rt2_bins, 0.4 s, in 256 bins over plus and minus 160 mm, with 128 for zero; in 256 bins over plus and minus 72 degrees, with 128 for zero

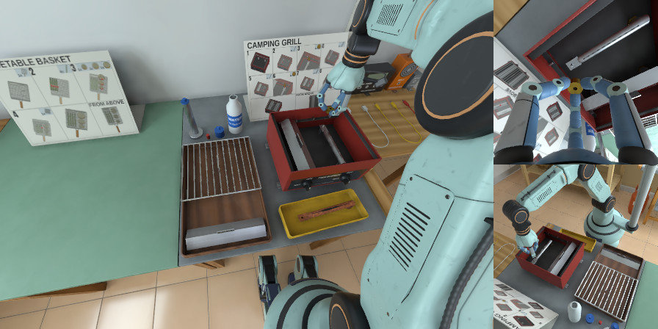R 525 -71 175, -1 1 -100, -61 79 1, 19, tips 0 -18 146, 15 9 145, -15 7 146. Base. Head 0 57. Camera 47 209 576, 54 0 -84, 0 -100 0

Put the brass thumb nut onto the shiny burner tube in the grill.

0 131 124 102 128 128 131 248 128 128 128 129 127 128 128 128 128 128 128 128 128 128
